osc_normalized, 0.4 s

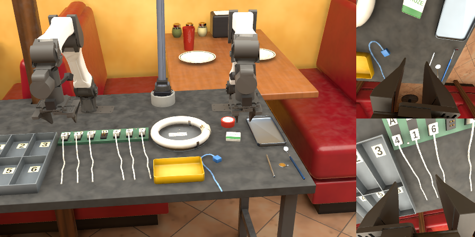R 399 -297 127, -4 2 -100, -3 100 2, 75. L 406 280 125, 1 5 -100, -1 100 5, 38. Camera 1596 113 730, -89 -3 -45, -2 100 -3

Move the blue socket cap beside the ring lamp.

[0.000, 0.000, 0.000, 0.000, 0.000, 0.000, -1.00, 0.112, -0.243, -0.064, 0.040, -0.105, 0.328, -0.01]
